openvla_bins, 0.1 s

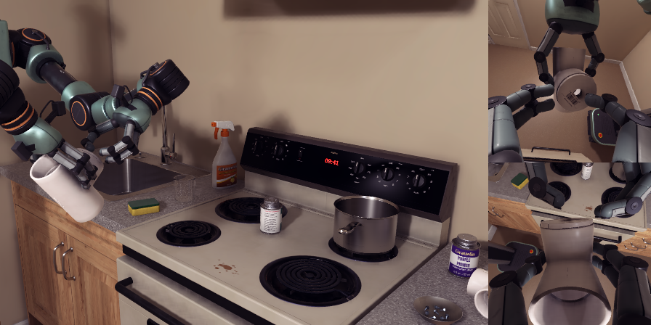R -334 27 908, 32 64 70, 88 7 -47, 63, tips 0 -41 145, 12 39 146, -12 39 146. L -298 -15 935, -56 72 -42, -77 -26 58, 40, tips 0 29 129, 12 -28 130, -12 -28 131. Camera 584, 1 -96 -26

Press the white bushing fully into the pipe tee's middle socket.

128 128 128 128 128 128 97 128 128 128 128 128 128 128 128 128 127 130 126 128 130 130 81 128 128 128 128 128 128 128 128 128
